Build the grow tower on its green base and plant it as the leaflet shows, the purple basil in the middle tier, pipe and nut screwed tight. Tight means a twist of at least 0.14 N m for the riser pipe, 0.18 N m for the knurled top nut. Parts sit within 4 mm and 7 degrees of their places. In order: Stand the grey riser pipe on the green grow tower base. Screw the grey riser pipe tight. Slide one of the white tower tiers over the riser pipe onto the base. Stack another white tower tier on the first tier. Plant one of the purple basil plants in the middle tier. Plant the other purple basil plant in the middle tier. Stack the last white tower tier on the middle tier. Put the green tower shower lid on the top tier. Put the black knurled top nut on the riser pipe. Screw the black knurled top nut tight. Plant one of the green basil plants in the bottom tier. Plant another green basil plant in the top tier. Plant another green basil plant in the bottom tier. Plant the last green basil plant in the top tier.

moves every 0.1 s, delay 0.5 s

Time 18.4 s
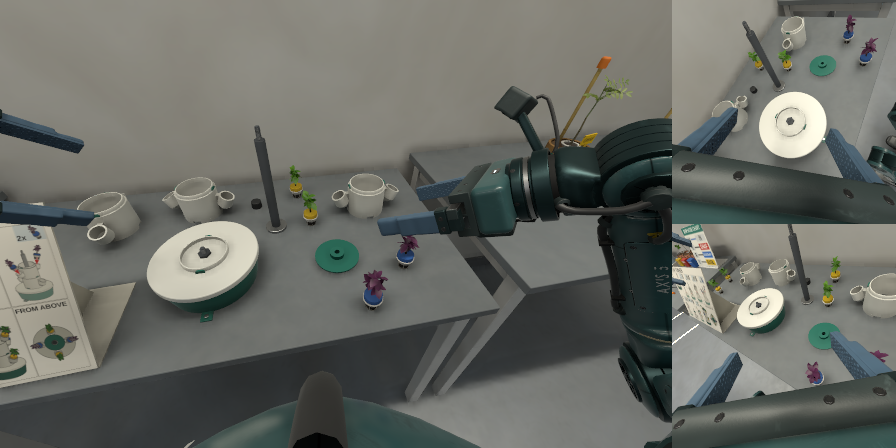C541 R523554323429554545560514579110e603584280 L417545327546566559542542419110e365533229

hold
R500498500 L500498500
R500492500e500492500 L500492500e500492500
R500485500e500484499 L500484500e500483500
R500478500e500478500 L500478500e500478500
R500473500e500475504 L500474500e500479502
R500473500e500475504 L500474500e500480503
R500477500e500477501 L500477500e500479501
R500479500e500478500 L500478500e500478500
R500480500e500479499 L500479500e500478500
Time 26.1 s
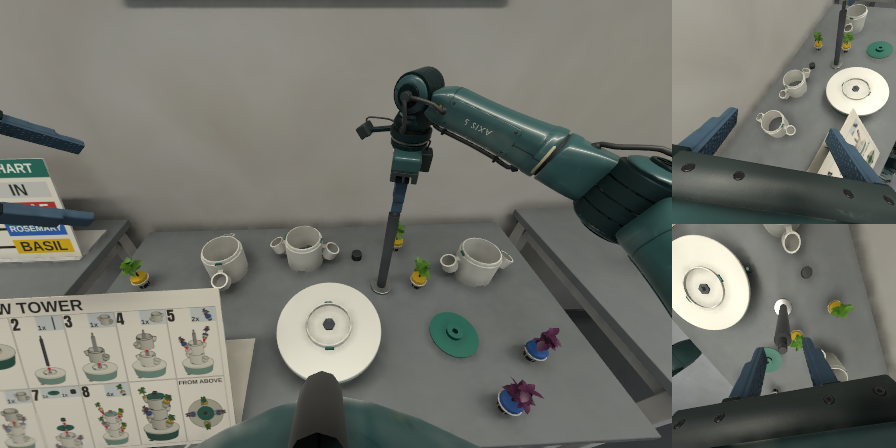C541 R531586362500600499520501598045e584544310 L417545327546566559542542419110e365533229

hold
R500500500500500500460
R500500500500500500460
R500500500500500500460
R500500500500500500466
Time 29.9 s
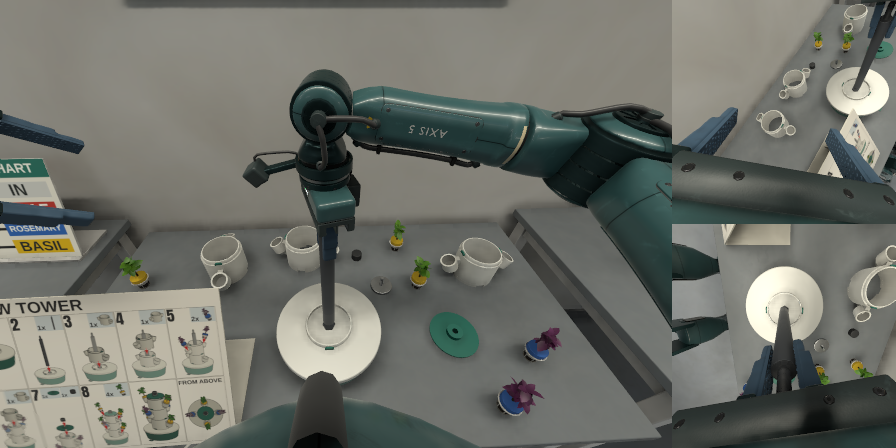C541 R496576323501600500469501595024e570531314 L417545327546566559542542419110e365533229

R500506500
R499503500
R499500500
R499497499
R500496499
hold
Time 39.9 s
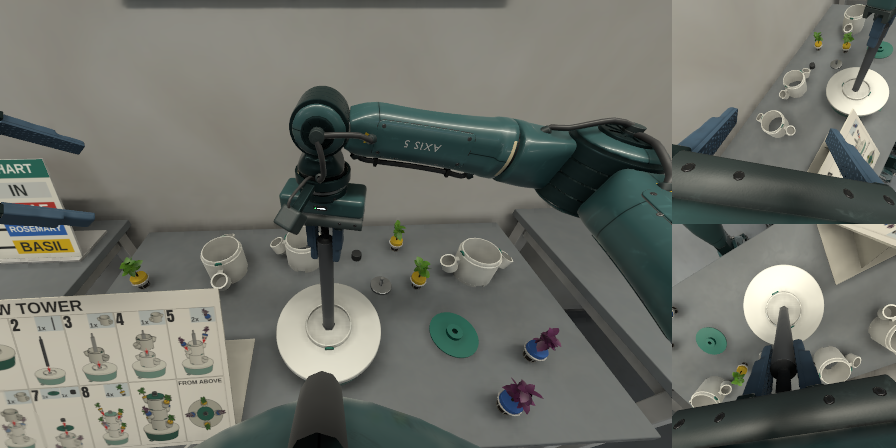C541 R496579323501600499407501536024e570534314 L417545327546566559541542419110e365533229

R498500499500559500500
R497500499500558500500
R497500500500558500500e500492499
R497500500500559500500
R498500500500559500500
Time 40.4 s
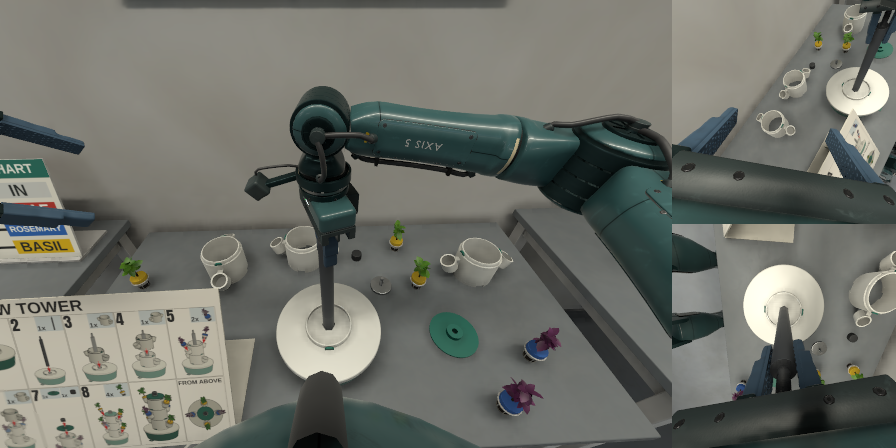C541 R496580323501600499484501599024e570532314 L417545327546566559541542419110e365533229

R498500501500559500500
R498500501500558500500
R498500501501559500500
R498500501501559500500
R499500501500559500500
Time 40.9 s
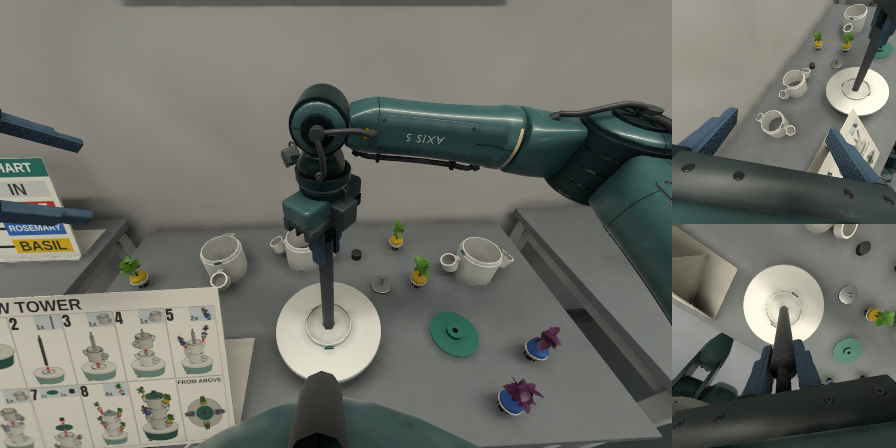C541 R496579323501600499578500563024e570529314 L417544327546566559542542420110e365533229

R499500501500559500500
R499500501501558500500
R499500501501557500500
R500500501500554500500
R500500500500535500500
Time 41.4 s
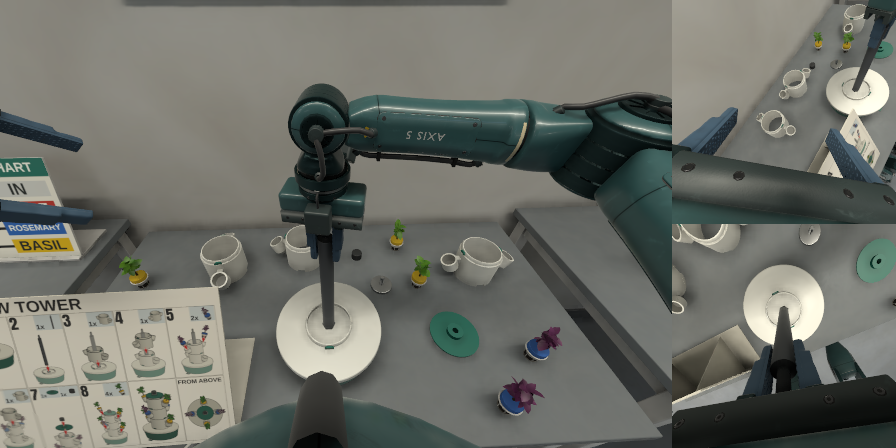C541 R496579323501600499594499465024e570527314 L417544327546566559542542419110e365533229

R500500500500514500500
hold
hold
R500500500500500500512
hold
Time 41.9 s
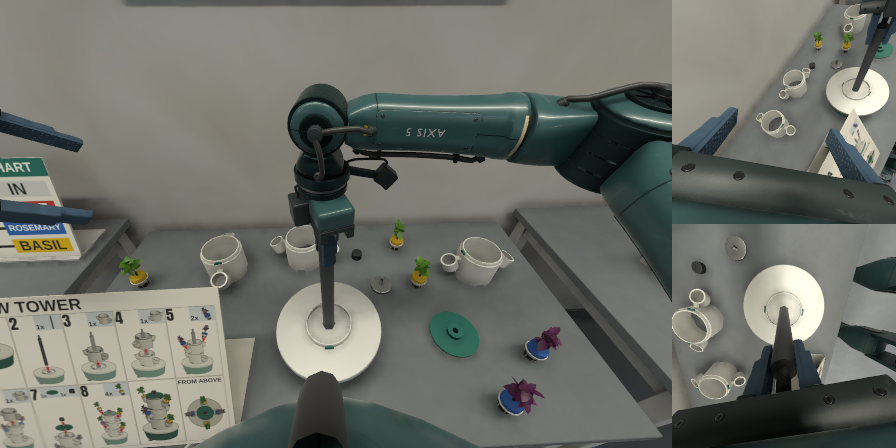C541 R496579323501600499521499402024e570525313 L417544327546566559542542419110e365533229

hold
hold
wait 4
R500500500500496500500
R500500500500477500500
R500500500500456500500
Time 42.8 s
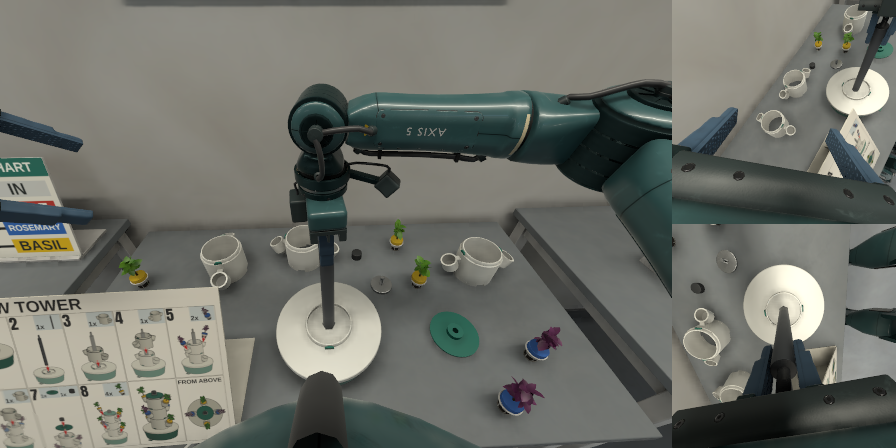C541 R496579323501600499516499401030e570524313 L417544327546566559542542419110e365533229

R500500500500444500500
R500500500500442500500
R500500500500442500500
R500500500500443500500
R500500500500442500500
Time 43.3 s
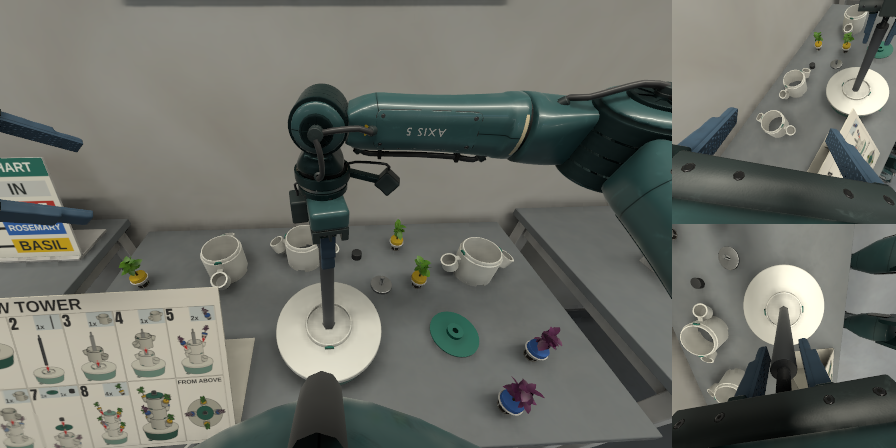C541 R496579323501600499537499407036e570525313 L417544327546566559542542419110e365533229

R500500500500441500500
R500500500500442500500
R500500500500442500500
R500500500500442500500
R500500500500442500500
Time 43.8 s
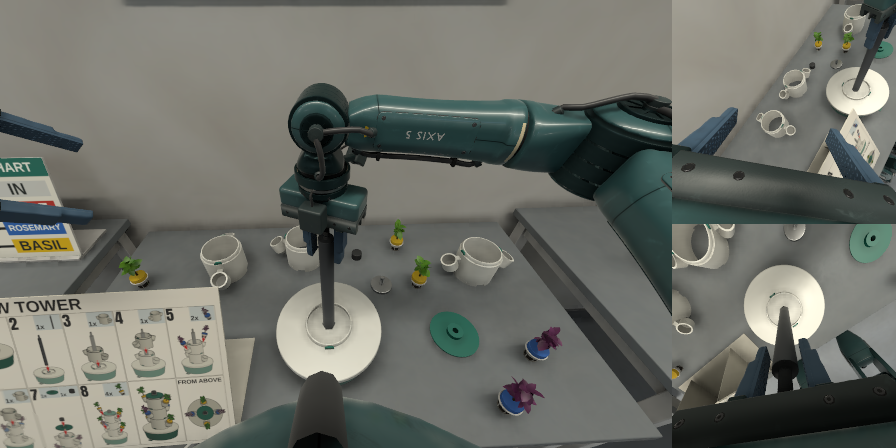C541 R496579323501600499599499485036e570528314 L417544327546566559542542419110e365533229

R500501500500442500500
R500501500500442500500
R500500499500443500500e500498500
R500500499500442500500
R500500500500442500500
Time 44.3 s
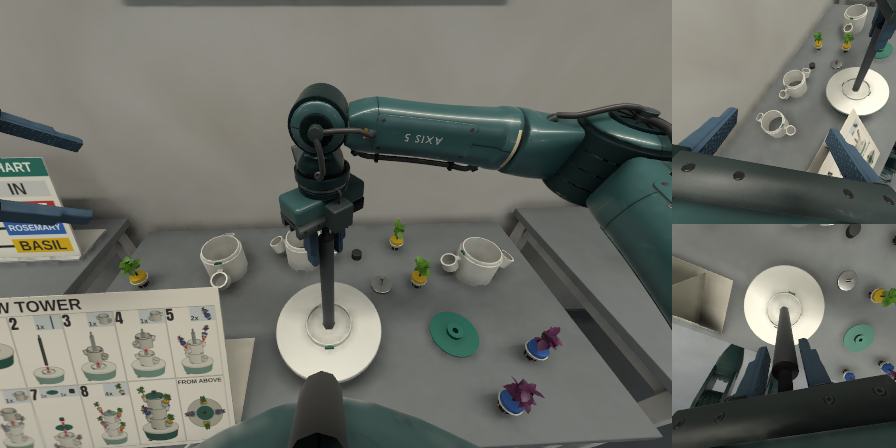C541 R496579323501600499562500578036e570531314 L417544327546566559542542419110e365533229

R500500500500443500500
R500500501500442500500
R500500500500442500500
R500500500500442500500
R500500500500442500500
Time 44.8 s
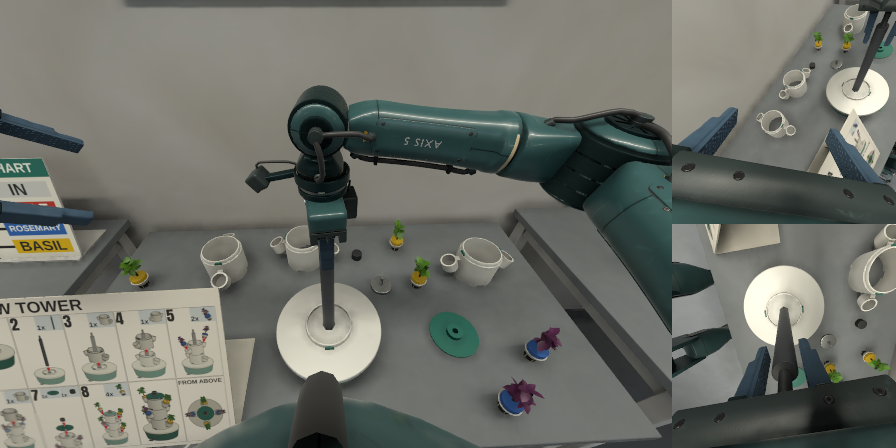C541 R496580323501600500464501593036e570532314 L417545327546566559542542419110e365533229

R500500500500442499500
R500500500500442499500
R500500500500442500500
R500500500500442500500
R500500500500442500500
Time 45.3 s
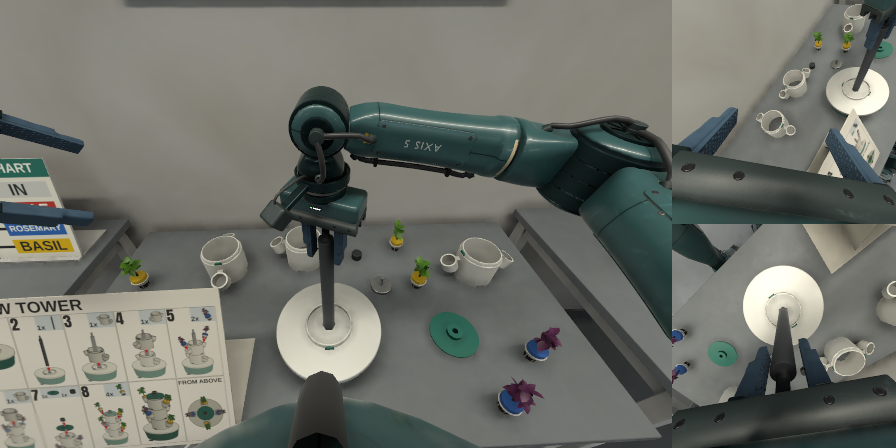C541 R496579323500600500401500515036e570534314 L417545327546566559542542419110e365533229

R499500500500446500500
R500500500500465500500
hold
hold
R500500500500500499482
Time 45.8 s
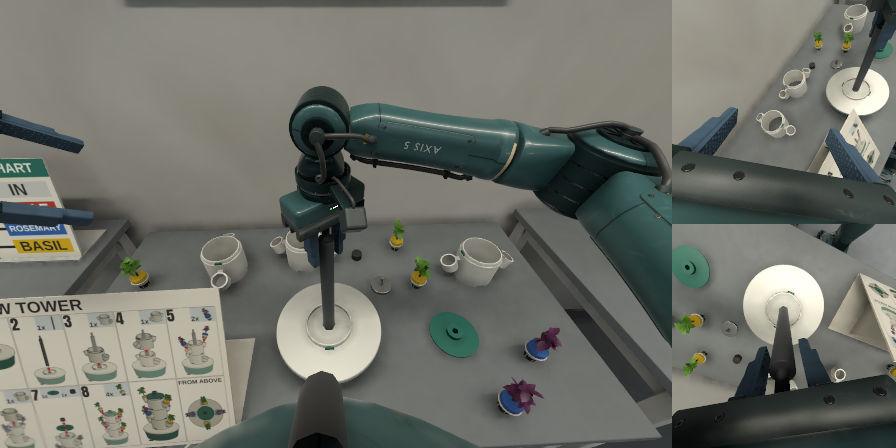C541 R496579323501600500437500422036e570535314 L417545327546566559542542419110e365533229

hold
R500500500500500500500
hold
hold
hold
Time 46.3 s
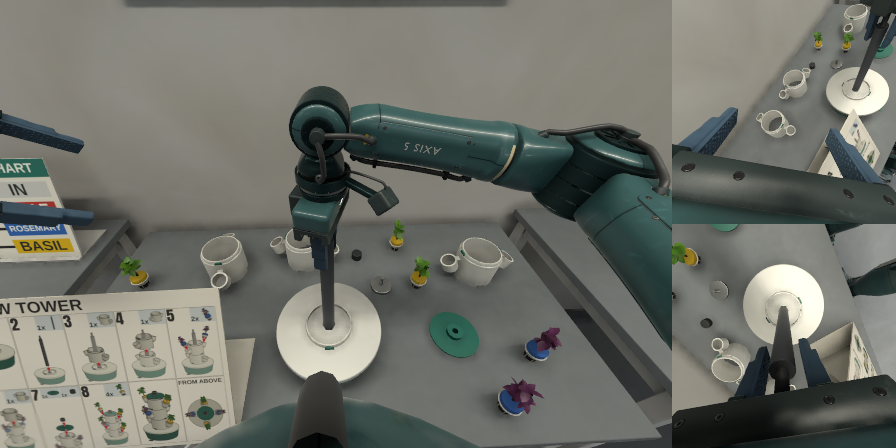C541 R496579323500600500474500403036e569535314 L417545327546566559542542419110e365533229

R500500499500500500493
R500500499500500500504
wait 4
R500500499500523500500
R500500499500547500500
R500500499500558500500
R500500499500558500500
R500500499500559500500
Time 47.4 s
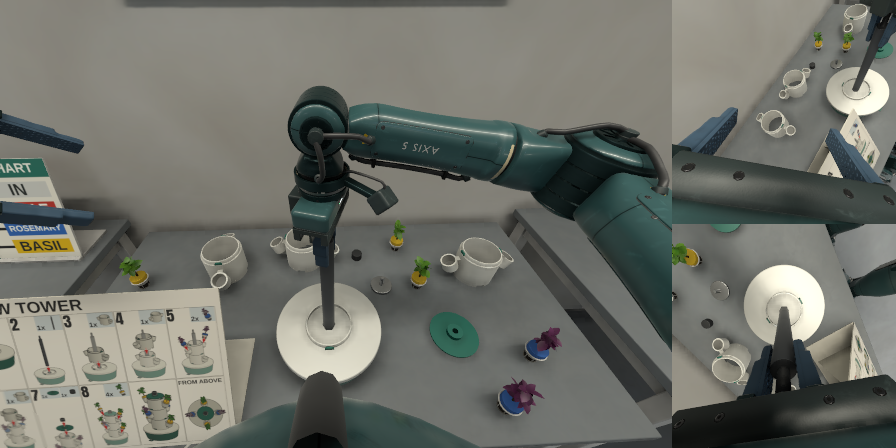C541 R496579323501600500474500403024e569535314 L417545327546566559542542419110e365533229

R499500499500559500500
R499500498500559500500
R499500498501559500500
R499500498501558500500
R498500498501558500500e499495500
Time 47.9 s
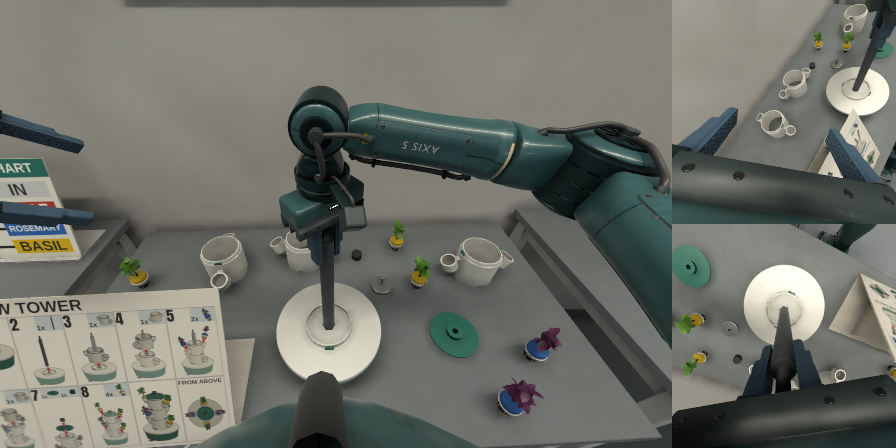C541 R496579323501600499411501454024e569535314 L417545327546566559542542419110e365533229

R498500499500558500500
R498500499500559500500
R498500499501558500500
R498500499501559500500
R497500499501558500500
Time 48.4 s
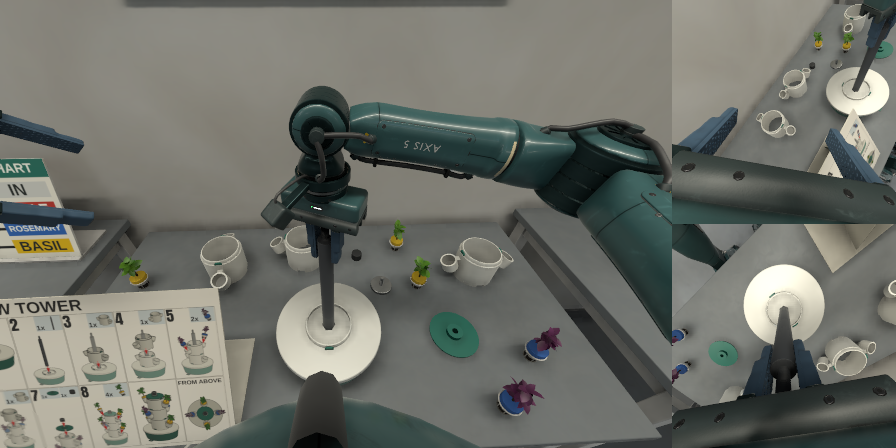C541 R496580323501600499416501554024e570534314 L417545327546566559541542419110e365533229

R497500500501559500500
R497500500501559500500e498494500
R497500500501559500500 Le500502501
R498500500501559500500
R498500501501558500500
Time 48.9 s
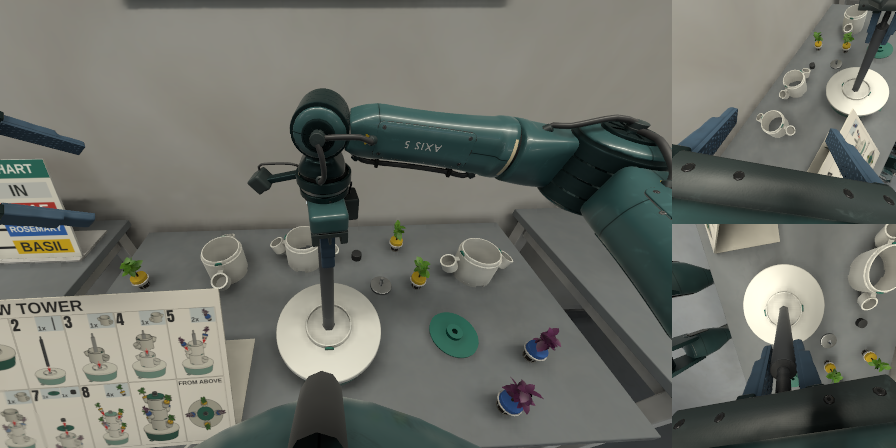C541 R496580323501600499505501600024e570533314 L417545327546566559541542419110e365533229

R498500501501559500500
R498500501501559500500e500492499
R498500501501558500500
R499500501501558500500
R499500501501559500500
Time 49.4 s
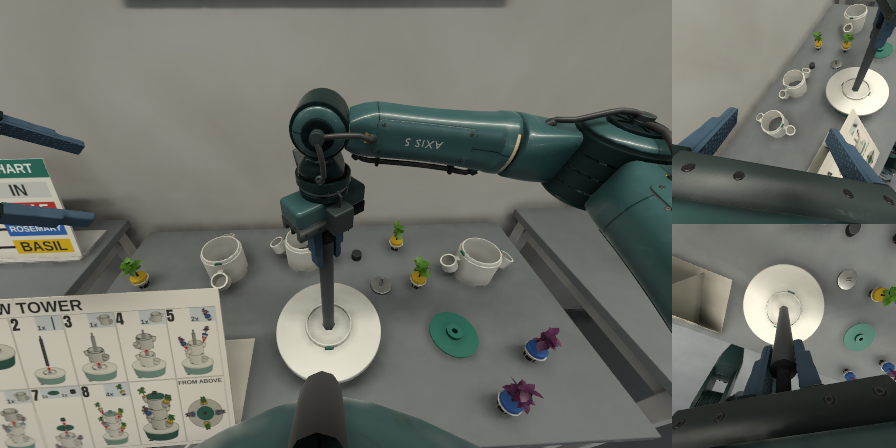C541 R496580323501600499589499546024e570531314 L417545327546566559541542419110e365533229

R499500501501559500500
R500500501501559500500
R500500501500554500500
R500500501500534500500
R500500500500514500500
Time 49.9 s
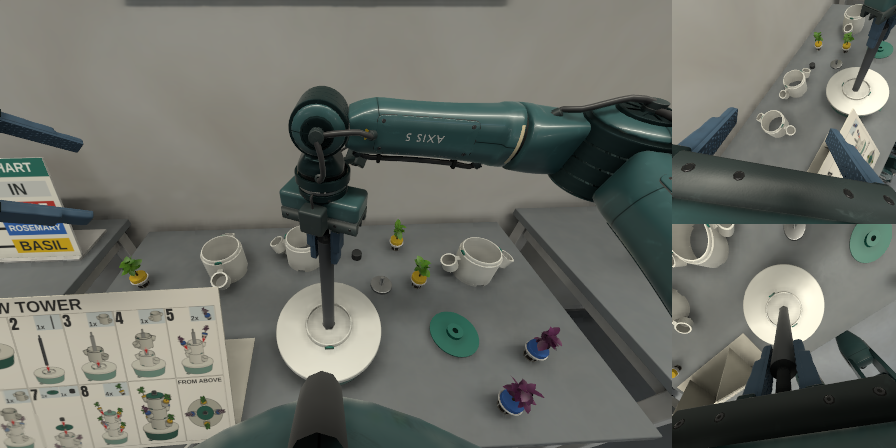C541 R496579323501600499584499446024e570527314 L417544327546566559542542419110e365533229

hold
hold
R500500500500500500512
hold
hold
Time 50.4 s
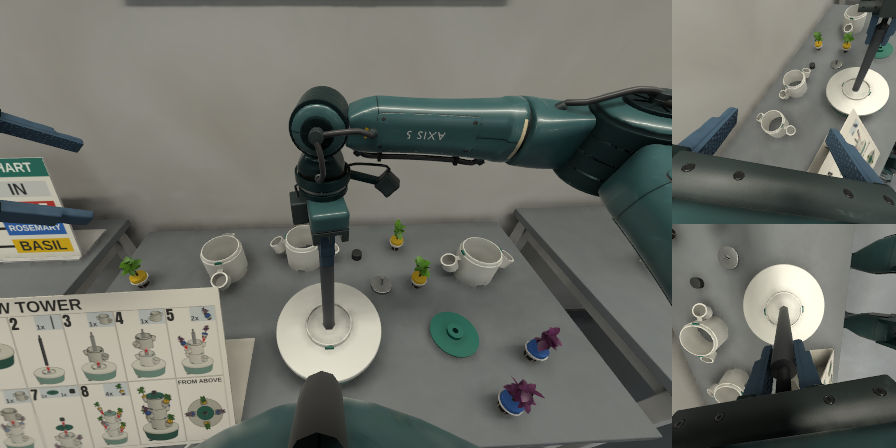C541 R496580323501600499517499401024e570526313 L417545327546566559542542419110e365533229

hold
R500500500500496500500
R500500500500476500500
R500500500500455500500
R500500500500444500500
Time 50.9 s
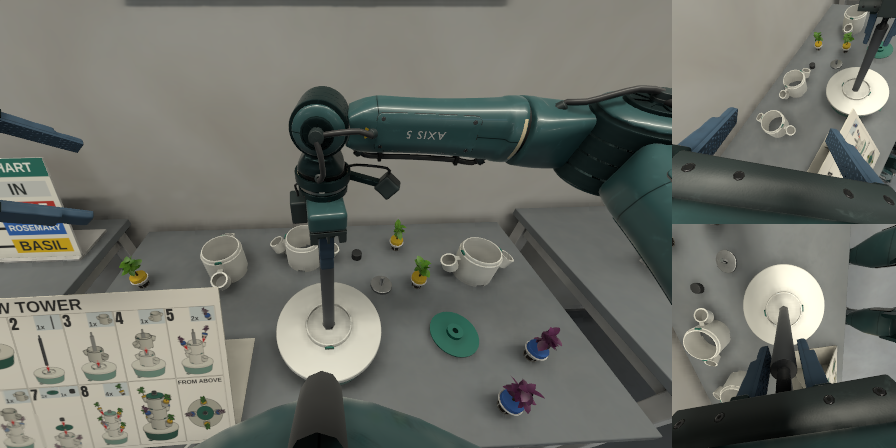C541 R496580323501600499516499401036e570526313 L417545327546566559542542419110e365533229

R500500500501443500500
R500500500501442500500
R500500500500442500500
R500500500500442499500
R500500500500442499500
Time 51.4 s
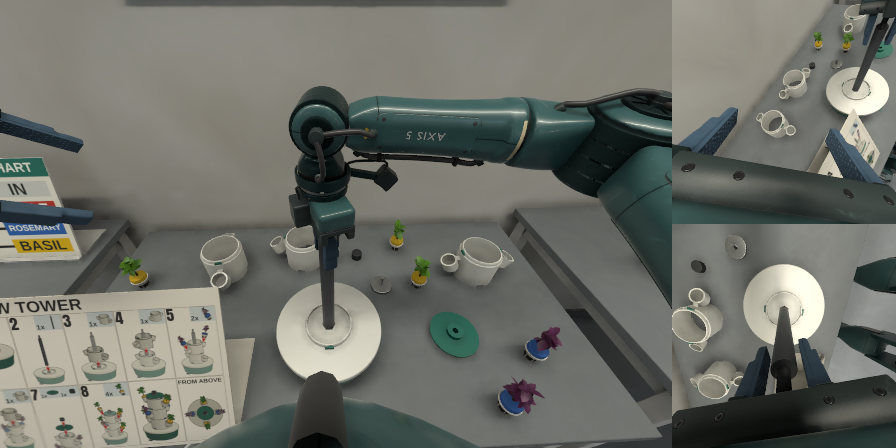C541 R496580323501600499555499417036e570527314 L417545327546566559542542419110e365533229

R500500500500442500500
R500500500500442500500
R500500500500442500500
R500500500500442500500
R500500500500442500500
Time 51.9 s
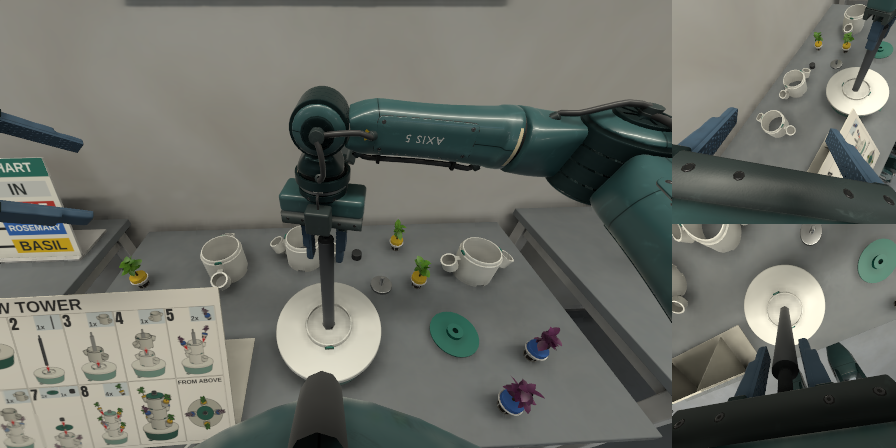C541 R496579323501600500600499506036e570530314 L417545327546566559542542419110e365533229

R500500500500443500500e501500500
R500500500500442500500
R500500500500442500500
R500501500500442500500
R500500500500442500500
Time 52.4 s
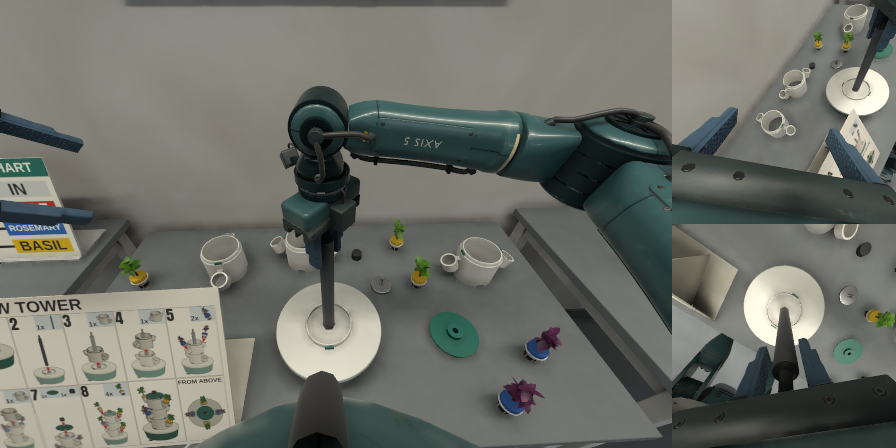C541 R496579323501600500545500589036e570532314 L417545327546566559542542419110e365533229

R500500500500442500500
R500500500500442500500
R500500500500443499500
R500500500500446499500
R500500500500466500500
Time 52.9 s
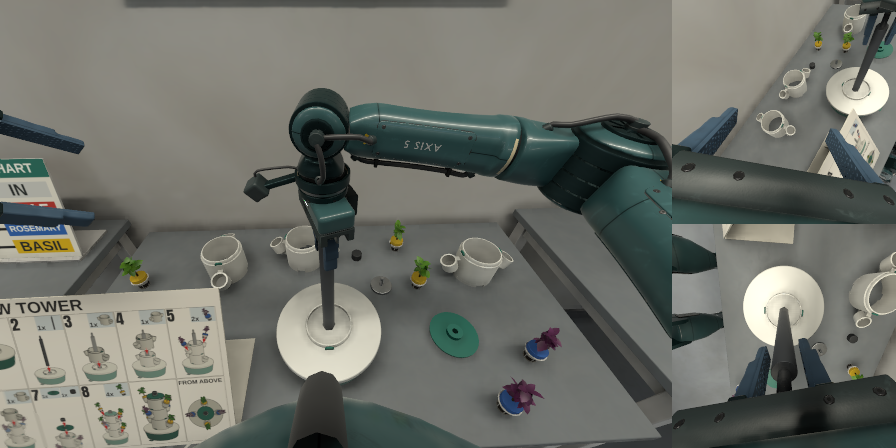C541 R496580323501600500445501584036e570533314 L417545327546566559541542419110e365533229

R500500500500487500500
R500500500500498500500
R500500500500500500482
hold
hold
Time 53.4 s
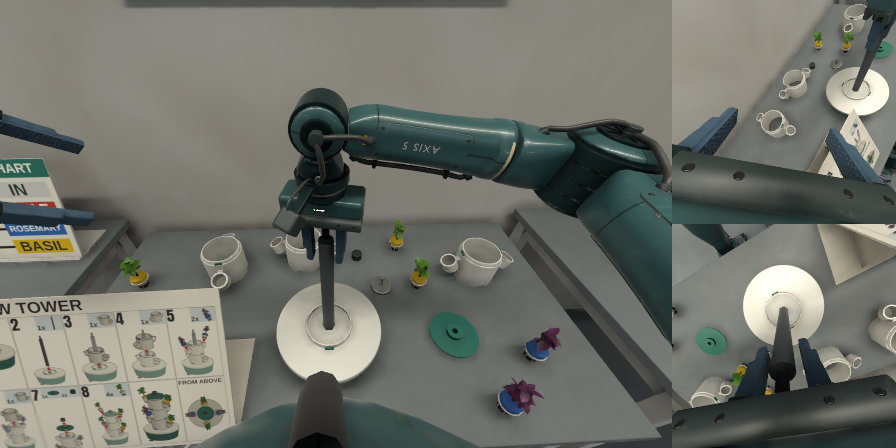C541 R496580323501600500400501500036e570534314 L417545327546566559542542419110e365533229

hold
R499500500500504500500
R499500500500523500493
R499500500500544500504
R499500500500555500500
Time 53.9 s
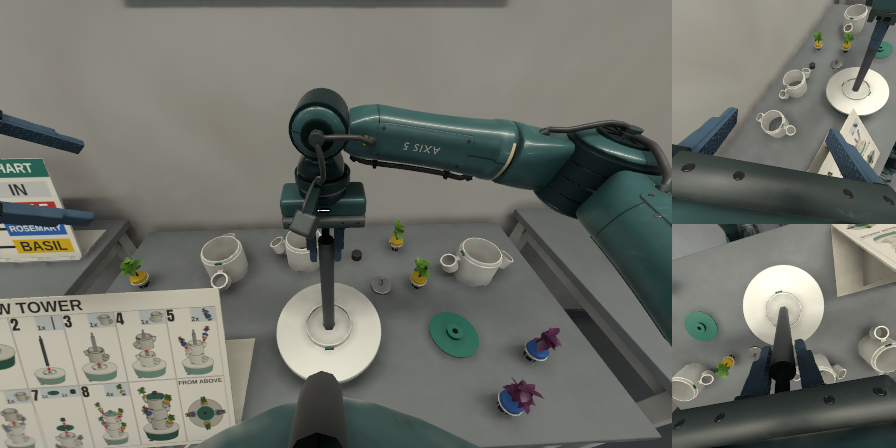C541 R496580323501600500400501495025e570534314 L417545327546566559541542419110e365533229

R499500500500558500500
R499500500500558501500
R499500500500558501500
R499500500500558501500e502494499
R499500500500559501500 Le500500500
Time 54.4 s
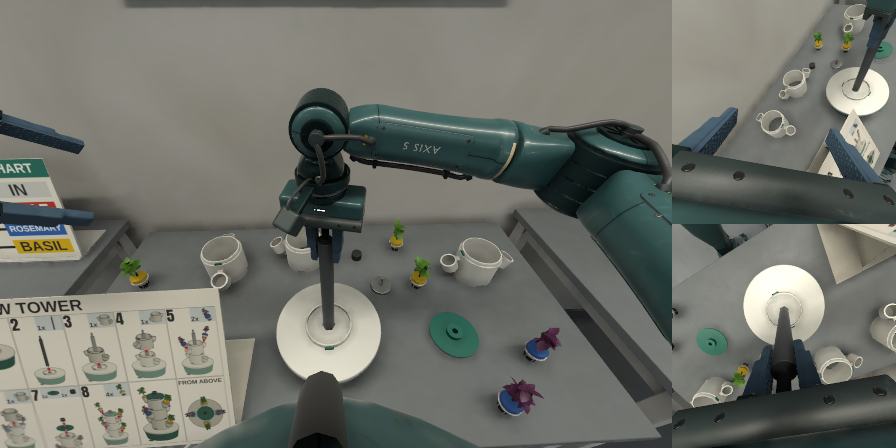C541 R496580323501600500407501536024e570534314 L417545327546566559541542419110e365533229

R499500500500558500500
R499500500501558500500
R499500500501558500500
R499500500501558500500
R499500500501558500500
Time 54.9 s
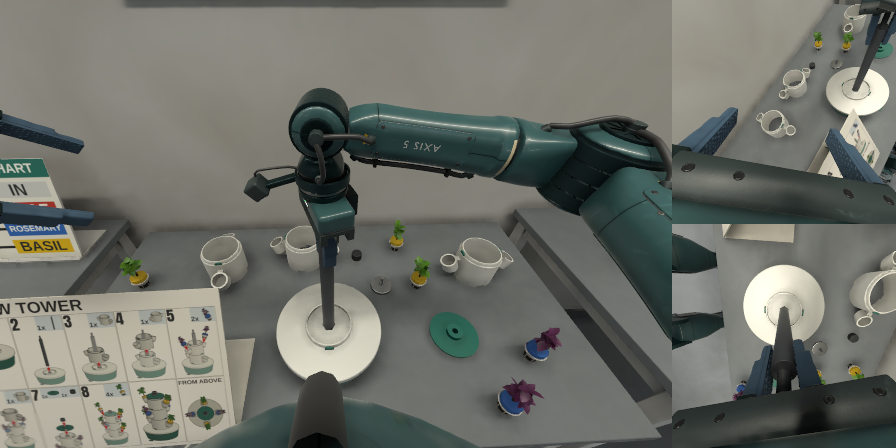C541 R496579323501600499484501599024e570531314 L417544327546566559541542419110e365533229

R499500500501558500500
R499500500501558500500
R499500500501558500500
R499500500501558500500
R499500500501558500500
